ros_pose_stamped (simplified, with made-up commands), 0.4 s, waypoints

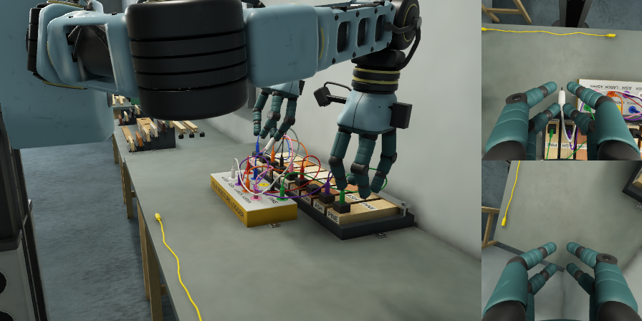R 445 -363 228, -4 8 -100, 91 42 0, 14, tips 19 -15 131, 19 15 131, -19 15 131, -19 -15 131. L 435 -59 246, -30 -2 -95, -4 100 -1, 14, tips 19 15 131, 19 -15 131, -19 -9 130, -19 9 130. Base. Camera 95 -830 419, 32 91 -27, 94 -34 -2
right_pose: {position: {x: 0.4451, y: -0.3629, z: 0.2282}, orientation: {x: -0.537, y: -0.842, z: -0.024, w: 0.038}}
right_gripper: {position: 0.0139}
right_thumb: {thumb_x: 0.0186, thumb_y: -0.0153, thumb_z: 0.1309}
right_index: {index_x: 0.0186, index_y: 0.0148, index_z: 0.1312}
right_middle: {middle_x: -0.0186, middle_y: 0.0149, middle_z: 0.1313}
right_ring: {ring_x: -0.0186, ring_y: -0.0153, ring_z: 0.1313}
left_pose: {position: {x: 0.4350, y: -0.0590, z: 0.2460}, orientation: {x: 0.021, y: -0.988, z: 0.008, w: 0.152}}
left_gripper: {position: 0.0136}
left_thumb: {thumb_x: 0.0186, thumb_y: 0.0149, thumb_z: 0.1315}
left_index: {index_x: 0.0186, index_y: -0.0149, index_z: 0.1311}
left_middle: {middle_x: -0.0186, middle_y: -0.0091, middle_z: 0.1302}
left_ring: {ring_x: -0.0186, ring_y: 0.0087, ring_z: 0.1301}
base: {forward: 0.0000, left: 0.0000, turn_left: 0.000}

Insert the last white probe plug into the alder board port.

right_pose: {position: {x: 0.4450, y: -0.3628, z: 0.2281}, orientation: {x: -0.537, y: -0.842, z: -0.023, w: 0.038}}
right_gripper: {position: 0.0141}
right_thumb: {thumb_x: 0.0186, thumb_y: -0.0149, thumb_z: 0.1316}
right_index: {index_x: 0.0186, index_y: 0.0150, index_z: 0.1313}
right_middle: {middle_x: -0.0186, middle_y: 0.0157, middle_z: 0.1312}
right_ring: {ring_x: -0.0186, ring_y: -0.0152, ring_z: 0.1313}
left_pose: {position: {x: 0.5145, y: -0.0009, z: 0.2344}, orientation: {x: -0.171, y: -0.985, z: 0.004, w: -0.012}}
left_gripper: {position: 0.0135}
left_thumb: {thumb_x: 0.0186, thumb_y: 0.0150, thumb_z: 0.1315}
left_index: {index_x: 0.0186, index_y: -0.0154, index_z: 0.1313}
left_middle: {middle_x: -0.0216, middle_y: -0.0001, middle_z: 0.1262}
left_ring: {ring_x: -0.0206, ring_y: -0.0004, ring_z: 0.1260}
base: {forward: -0.0001, left: 0.0002, turn_left: 0.000}
